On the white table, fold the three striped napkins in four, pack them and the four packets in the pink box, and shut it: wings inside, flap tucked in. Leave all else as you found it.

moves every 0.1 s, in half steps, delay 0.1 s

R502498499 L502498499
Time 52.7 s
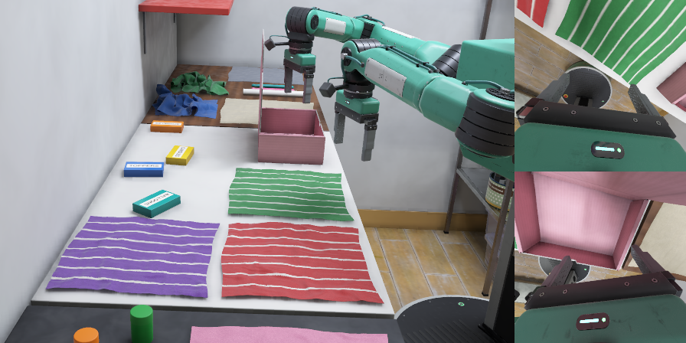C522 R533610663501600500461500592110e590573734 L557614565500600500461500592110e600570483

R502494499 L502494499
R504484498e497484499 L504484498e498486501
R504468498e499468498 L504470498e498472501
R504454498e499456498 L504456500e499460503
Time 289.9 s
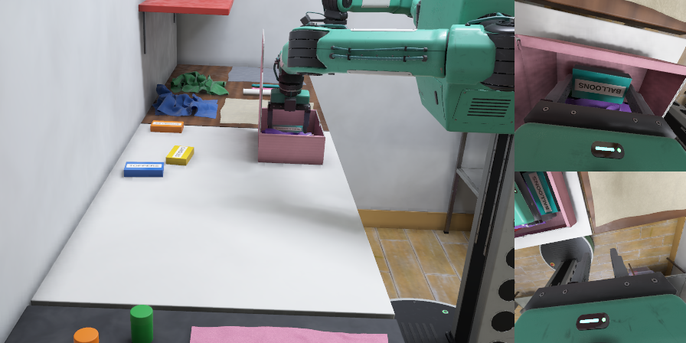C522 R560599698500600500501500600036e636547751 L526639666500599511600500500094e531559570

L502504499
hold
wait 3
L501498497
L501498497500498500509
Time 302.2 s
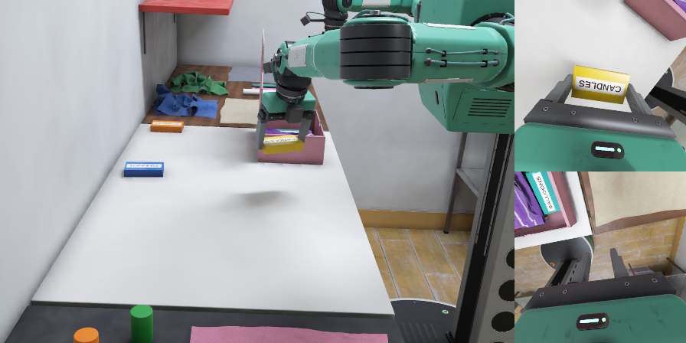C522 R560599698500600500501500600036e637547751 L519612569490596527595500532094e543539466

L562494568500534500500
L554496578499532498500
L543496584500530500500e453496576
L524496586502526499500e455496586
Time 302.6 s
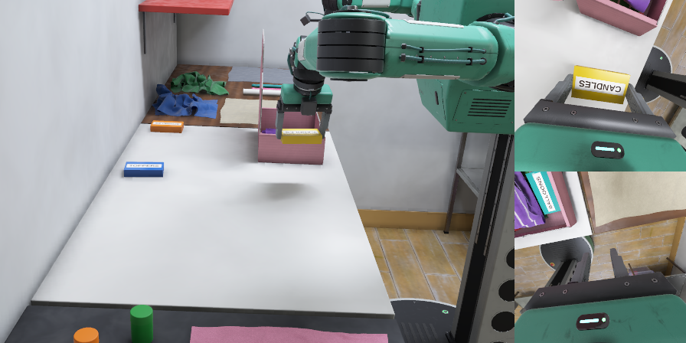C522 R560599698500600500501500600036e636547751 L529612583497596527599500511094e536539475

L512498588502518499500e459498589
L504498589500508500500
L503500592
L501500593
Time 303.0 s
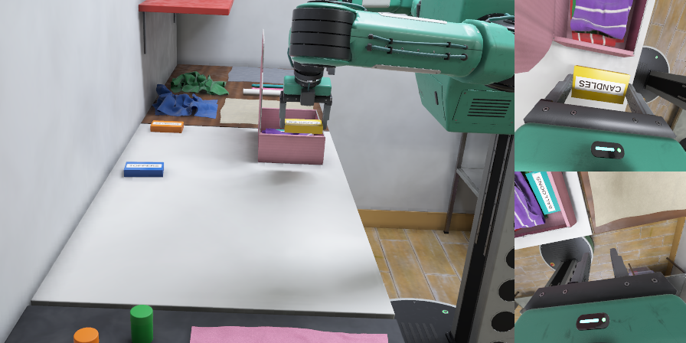C522 R560599698500600500501500600036e636547751 L531611603500596527600500500094e527538495

L500500591
L497498590e484504595
L498500592e488502595
L499500594e493506595
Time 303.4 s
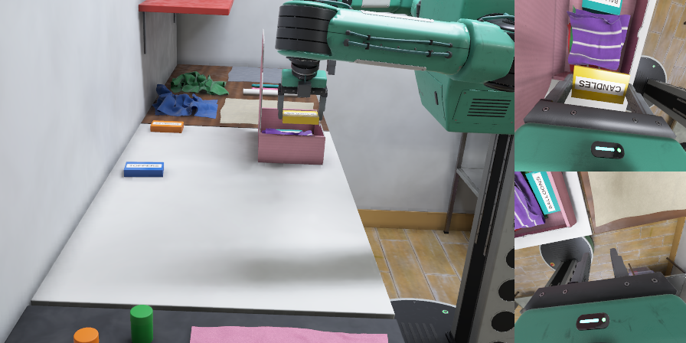C522 R560599698500600500501500600036e636547751 L531612626500596527600500500094e522540520

L500502591e497512590
L498502592e502516590
L496502591e506518590
L494504592e512514592
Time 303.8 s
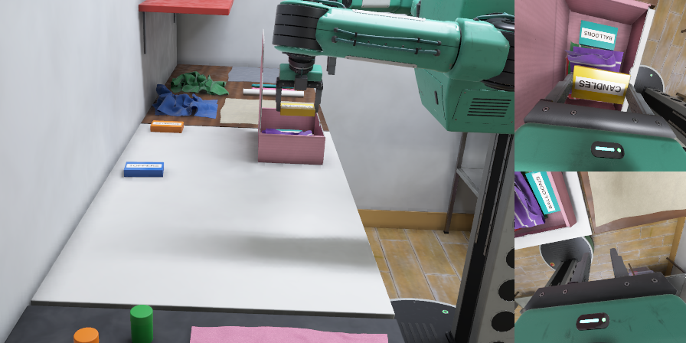C522 R560599698500600500501500600036e636547751 L530613646500596527600500501094e522543540

L490510589
L488526581
L488544566
L489558541
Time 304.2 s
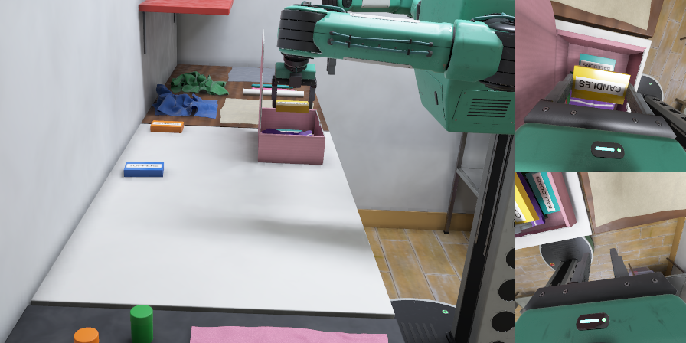C522 R560599698500600500501500600036e636547751 L528617663500596527600499500094e525546554

L492564515e509540522
L496558502e506534513
L501548497e504528505
L503536496e504522503
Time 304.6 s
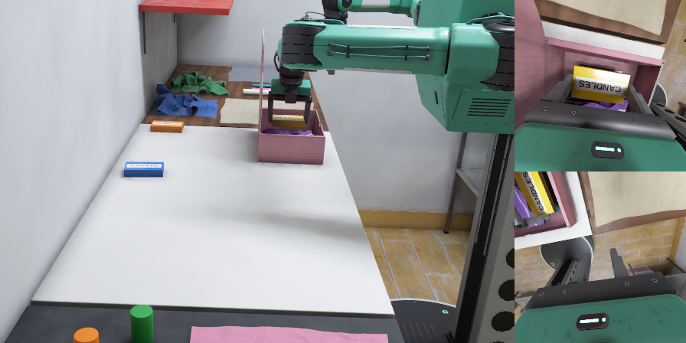C522 R560599698500600500501500600036e636547751 L527630667500596527600499501094e527555561

L503526496501500502500
L502510499
hold
L501498497
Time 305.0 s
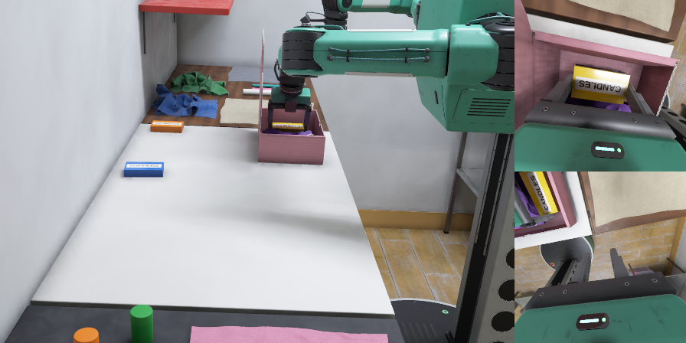C522 R560599698500600500501500600036e636547751 L527635667500596528600500501094e527558561

hold
L501498497500500500509
hold
hold
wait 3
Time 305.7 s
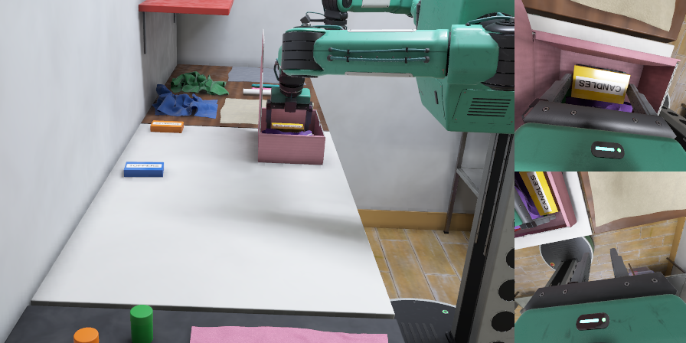C522 R560599698500600500501500600036e636547751 L526635666500596528600500501103e527558561

L502484495
L503468492
L504450485500502500500
L505438478
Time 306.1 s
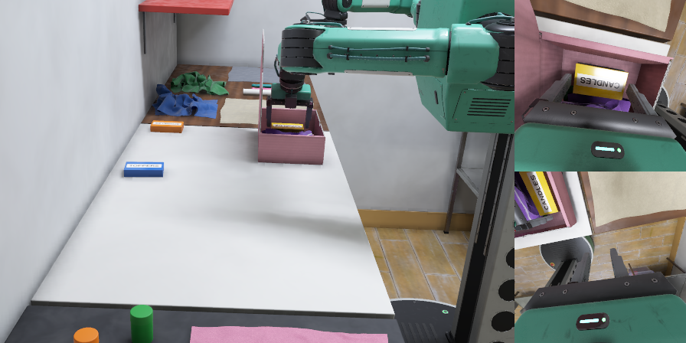C522 R560599698500600500501500600036e636547751 L527629665500596528600500500103e526555559

L508426463e487454464
L514424446e486444449
L517442425
L517466407
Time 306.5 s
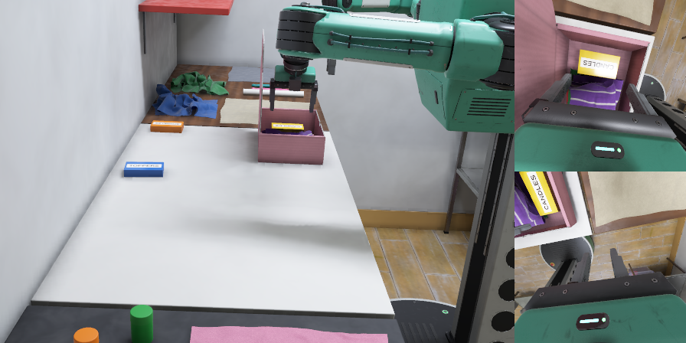C522 R560599698500600500501500600036e636547751 L529616656500596528600501500103e524547552

L514482397
L514490395e493482403
L509494395499500498500e498484405
L505498395e503492405
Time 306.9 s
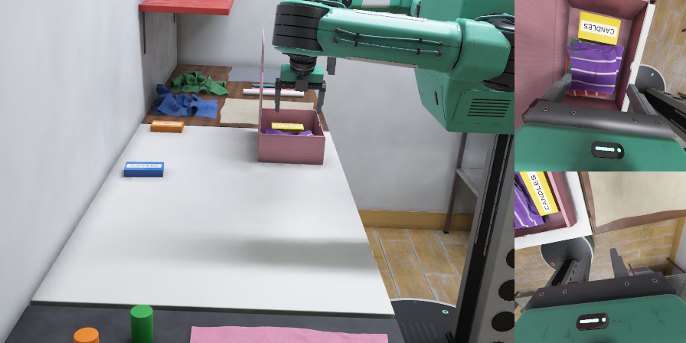C522 R560599698500600500501500600036e636547751 L531612635499596528600501500103e521541532

L502500394e507498401
L502500394e514496400
L503500396e519500397
L503500396e525500401
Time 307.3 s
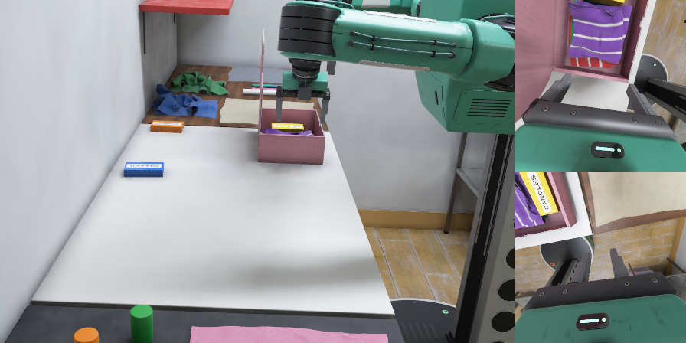C522 R560599698500600500501500600036e636547751 L531612613500596528600500500103e523539510

L502500394e531500400
L501500397500498500500e538498404
L496500404500486500500
L486500411500474500500
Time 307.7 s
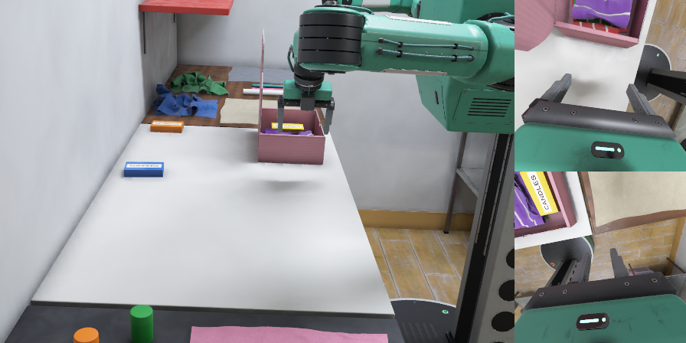C522 R560599698500600500501500600036e637547751 L530612588499596528600500504103e532539482

L472500416500468500500
L461502419500466500500
L452504425501466502500e541500447
L447504437501466502500
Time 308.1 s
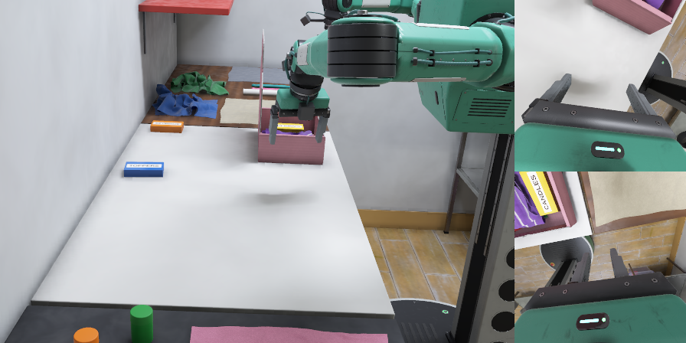C522 R560599698500600500501500600036e637547751 L524613573492596528597500525103e539540470

L445502456501466502500
L446502471501466502500
L446504484499466503500
L446504495500466500500
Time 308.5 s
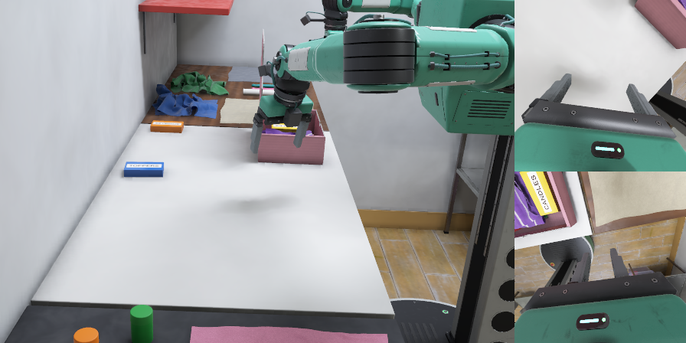C522 R560599698500600500501500600036e636548751 L510614564483595525585501552103e544541464

L446504499501466502500
L443504501501466502500e482498522
L441504502501466502500e478498528
L438504501501466502500e478502528
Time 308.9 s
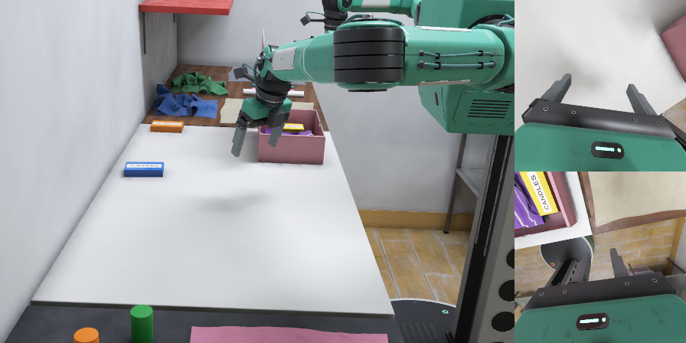C522 R560599698500600500501500600036e636547751 L497615565477595521569501572103e540541469

L439508503501466502500e477506531
L437508504501466502500e475506536
L435508503501466502500
L433506504502466504500
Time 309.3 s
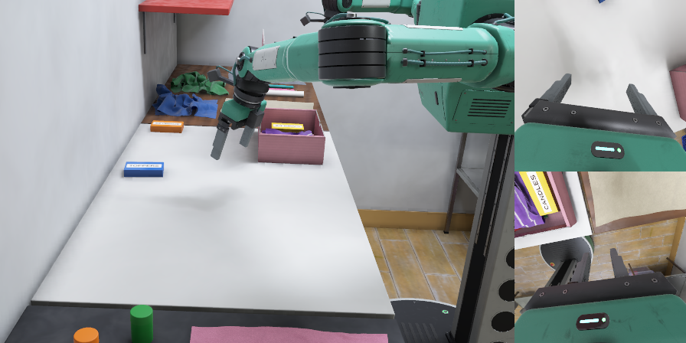C522 R560599698500600500501500600036e637547751 L485617566473595515552501586103e537542474

L434508506502466504500
L433510508501466502500
L429510519501466502500e470506561
L427510533501466502500
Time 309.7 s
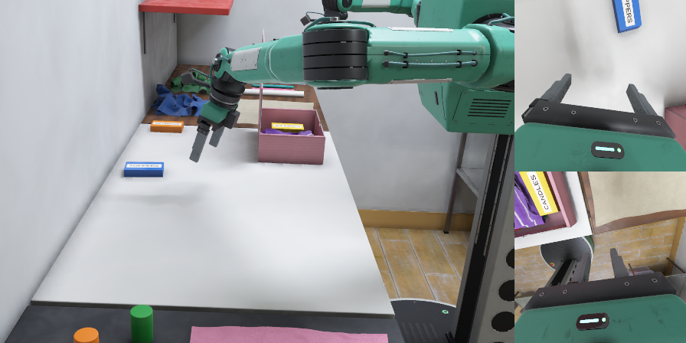C522 R560599698500600500501500600036e637547751 L470619568469595509528500596103e532545482

L424512546499466503500
L423514553501466502500
L423518557502468504500
L425520557502470504500e476528616
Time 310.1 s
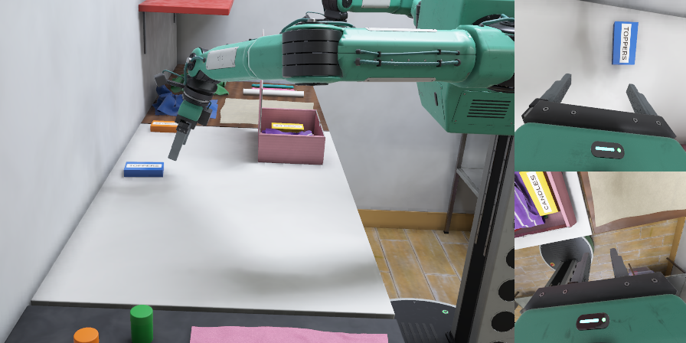C522 R560599698500600500501500600036e637548751 L453622578467594501503500600103e524548501

L436522547501480502500
L447522537501492502500
L461522526
L475516517
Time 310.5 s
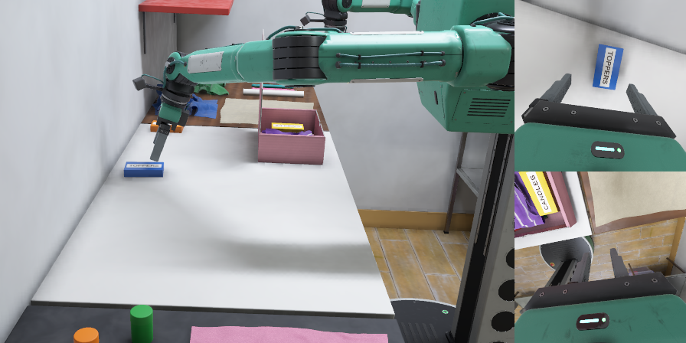C522 R560599698500600500501500600036e637547751 L440628588467594497490500600103e521554522

L488508508
hold
hold
hold
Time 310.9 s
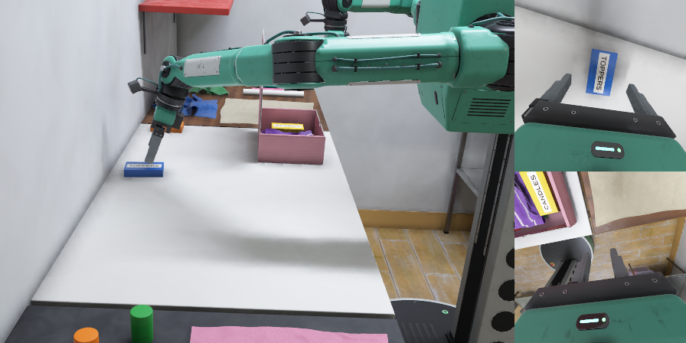C522 R560599698500600500501500600036e637547751 L437630590466594497491500600103e521557528

hold
L499504498498500501469
L495512498
L490522498
L488528497501500502500
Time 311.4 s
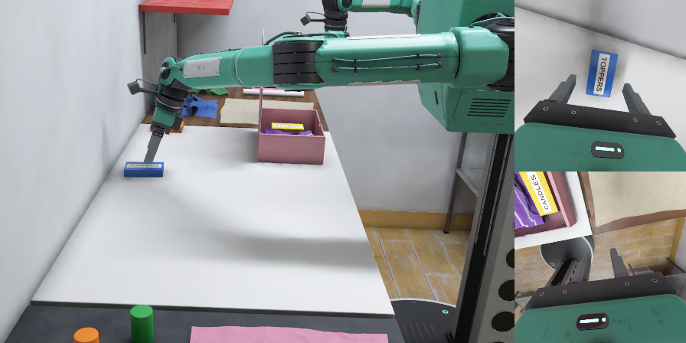C522 R560599698500600500501500600036e637547751 L436631590466594496491500600076e521558530

L488532499
L488532497
L490524498
L496518497
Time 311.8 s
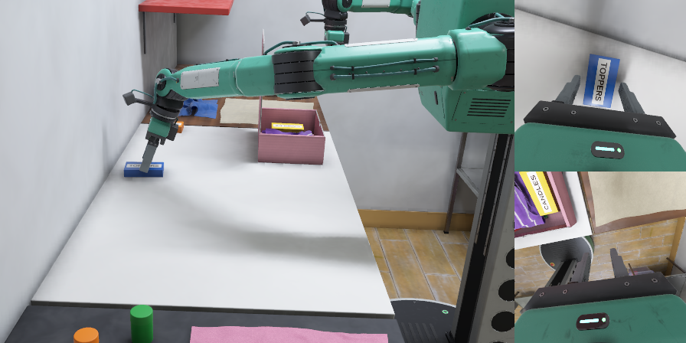C522 R560599698500600500501500600036e637547751 L433639590466594497491500600072e522565535

hold
hold
L502498499
hold
